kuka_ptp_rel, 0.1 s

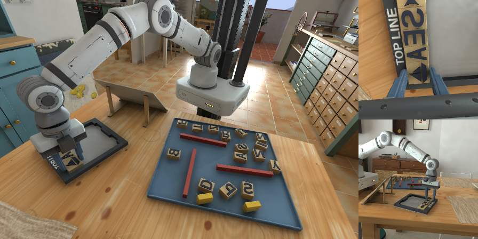R joints 4 60 60 0 61 89, 764 -45 35, 0 0 -100, -100 4 0, 41. Torso joints 422. Base. Camera 865 386 460, -68 -43 -59, -58 81 8

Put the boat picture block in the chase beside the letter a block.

PTP_REL {A1 -0.07, A2 -0.30, A3 0.55, A4 -0.13, A5 -0.49, A6 0.18}
GRIP(30.8)
